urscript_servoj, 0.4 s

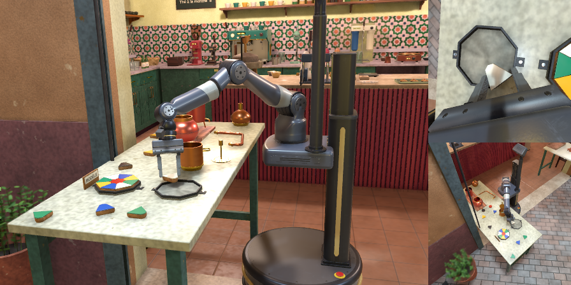R joints -50 67 39 22 65 109, 438 568 850, -15 34 -93, 92 40 0, 53. Torso joints 456. Base. Camera -99 1847 1337, 27 -93 -26, -96 -27 -3
servoj([-0.8739, 1.1729, 0.6790, 0.3791, 1.1362, 1.9004])
rq_move(133)
set_torso([0.456])
set_base([0.000, 0.000, 0.0000])

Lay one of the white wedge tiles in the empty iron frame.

servoj([-0.8743, 1.1940, 0.6868, 0.3844, 1.1086, 1.8885])
rq_move(141)
set_base([0.000, 0.000, 0.0001])
